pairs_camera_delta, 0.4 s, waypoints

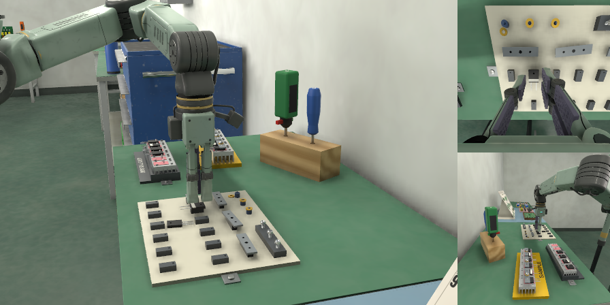R -57 66 847, 1 95 30, 24 29 -92, 28. Base. Camera 1130, -1 -95 -30

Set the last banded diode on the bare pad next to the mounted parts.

position x=-1 y=+19 z=+6 rotation rx=-0.1 ry=+0.1 rz=-0.2 | base forward=+0 left=+0 turn_left=+0.0
